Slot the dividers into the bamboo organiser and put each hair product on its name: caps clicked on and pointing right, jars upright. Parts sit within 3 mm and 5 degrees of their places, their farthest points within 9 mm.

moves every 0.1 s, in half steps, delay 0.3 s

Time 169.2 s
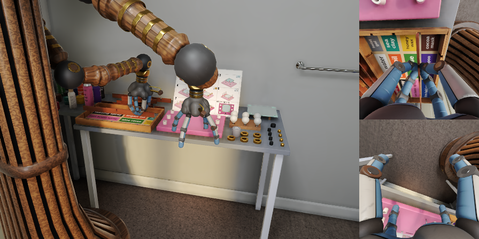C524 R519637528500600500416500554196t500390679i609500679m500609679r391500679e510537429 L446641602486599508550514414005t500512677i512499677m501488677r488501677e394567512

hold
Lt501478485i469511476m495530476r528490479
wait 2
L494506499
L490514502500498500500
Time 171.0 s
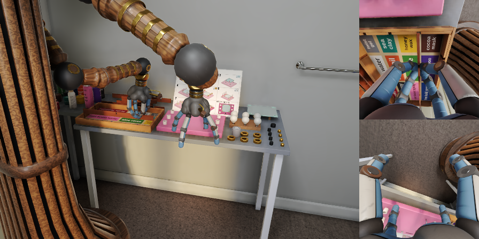C524 R519637528500600500416500555196t500390679i609500679m500609679r391500679e510537429 L445647602486599508550514415005t500512677i512499677m501488677r488501677e393569513

Lt501478485
Lt502478485
Lt502478485
Lt502478485m493530477
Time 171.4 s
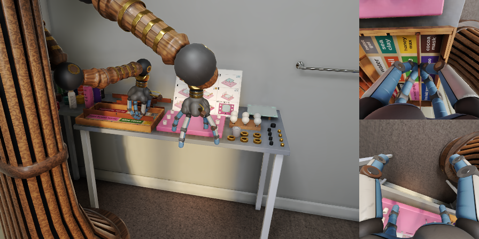C524 R519637528500600500416500554196t500390679i609500679m500609679r391500679e510537429 L445647602485599508550514414005t500512677i512499677m501488677r488501677e393569513

Lt502478485r527487480
Lt502478485i469515476
Lt502478485
Lt502478485
L496500501t502478485
L496508501500500500500t502478485
L494516501500500498500t502478485
L494518501t502478485i469516476
L494520499500500498500t502478485r527486480
L496520499t502478485
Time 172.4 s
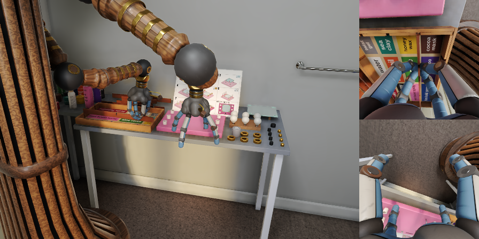C524 R519637528500600500416500554196t500390679i609500679m500609679r391500679e510537429 L445649602485599508550514414005t500512677i512499677m501488677r488501677e392569514

L496520501500500498500t502478484m492530477
L498518500499500496500t502478485
L498520500t502478485
L498518498500500498500t502478485
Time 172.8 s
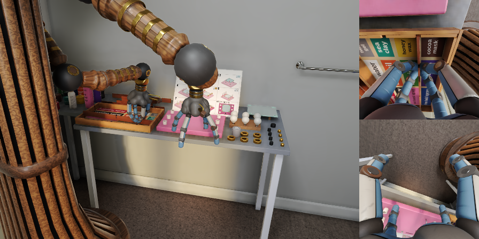C524 R519637528500600500416500554196t500390679i609500679m500609679r391500679e510537429 L444653602486599507550514415005t500512677i512499677m501488677r488501677e391571514

Lt500479486i469501477m499530478r530499478
hold
hold
Lt500484490i476502484m499524484r523499484
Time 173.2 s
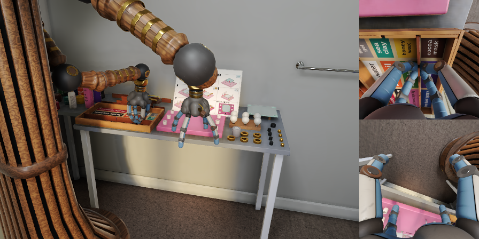C524 R519637528500600500416500554196t500390679i609500679m500609679r391500679e510537429 L445654602488599508551513415004t500512677i512499677m501488677r488501677e391571515

L496512501t500495497i491501495m500509495r508500495
L496508501t500501500i500501500m499500500r499500500
L496504501t500502500i501501500m500499500r499500500
L496500501t500502500i501501500m500499500r498500500
Lt500502500i502501499m500499499r498499500
L496498499t500503500i503500499m499497499r497499500
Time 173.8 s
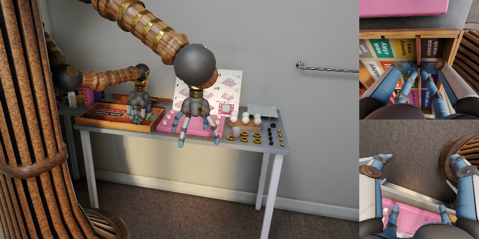C524 R519637528500600500416500554196t500390679i609500679m500609679r391500679e510537429 L445654602488599507550513414007t500513677i513497677m502486677r488502676e391571515

L496498499500500498500r497499500
L498500500499500496500i502500500m499497500
L498502500497500496500t500501500
L498502498497500496500t500502501i502501501m500498501r497499501
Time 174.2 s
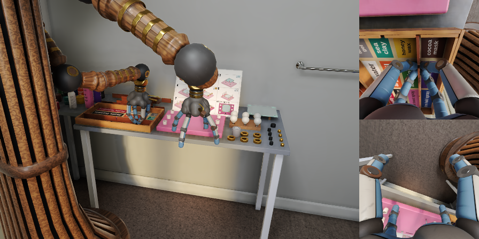C524 R519637528500600500416500554196t500390679i609500679m500609679r391500679e510537429 L444654602488599507550512415013t500517677i516498677m502484677r485502677e391571514

L498502498t500503502i503502502m499498502r497499502
L496502501499500496500m499498502r497499502
L496502501497500496500i502501501
L496504501497500496500t500502500m500499500
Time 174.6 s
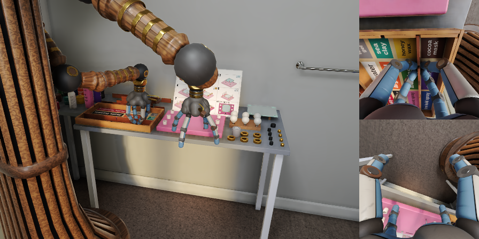C524 R519637528500600500416500554196t500390679i609500679m500609679r391500679e510537429 L444655602490599506551510414017t500518677i518498677m501482677r483501677e390571514

Lt500503501r499500500
L496506501499500496500
L498506500497500496500
L498498500500500502500t500504502
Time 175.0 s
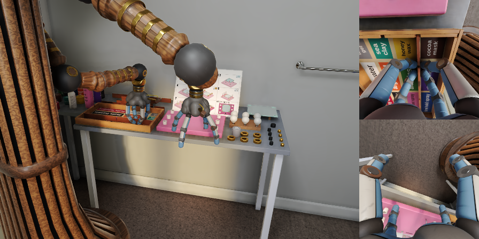C524 R519637528500600500416500555196t500390679i609500679m500609679r391500679e510537429 L444655602493600504551507414020t500519678i520500678m500479679r480500679e390572514

Li501500501
hold
hold
Lt500503502
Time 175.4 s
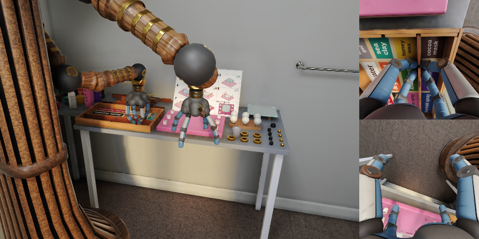C524 R519637528500600500416500554196t500390679i609500679m500609679r391500679e510537429 L444655602494600504551507414022t500520678i520500679m500479679r479500679e390572514

hold
L498500498500500498500
Lt500504501
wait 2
L498500500
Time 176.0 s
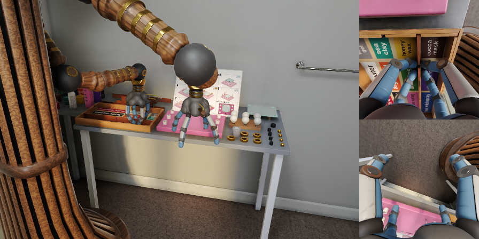C524 R519637528500600500416500554196t500390679i609500679m500609679r391500679e510537429 L444655602494600504551507414022t500520679i521500679m500479679r479500679e390572514

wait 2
L498482498t500502502
L498460498
L498436500t500498500
L495424507t500496498i498500499m500501500
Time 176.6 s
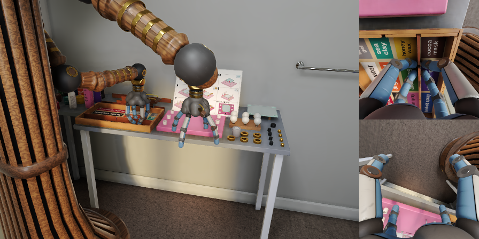C524 R519637528500600500416500554196t500390679i609500679m500609679r391500679e510537429 L444654602494600504551506414024t500523679i521500679m500479679r479500679e390572514

L489428534500500498500i499500499
L482444566502500498500
L478470589
L475492599500500498500
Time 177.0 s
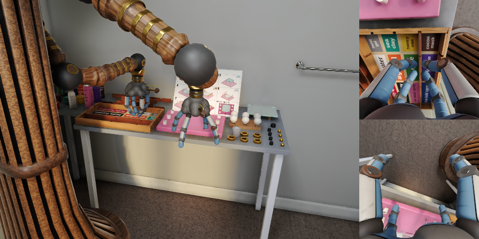C524 R519637528500600500416500554196t500390679i609500679m500609679r391500679e510537429 L444640603495600504551506414022t500521679i520500679m500479679r479500679e392569512

L474502603
L473502601502500498500
L473500601503500495500
L473500601
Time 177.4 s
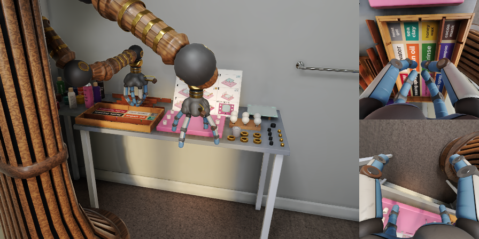C524 R519637528500600500416500554196t500390679i609500679m500609679r391500679e510537429 L440635620496600504551506414021t500520679i520500678m500480679r479500679e398569524

L473502601e523490581
L473502601504500497500e523486581
L475502601503500495500
L475502601
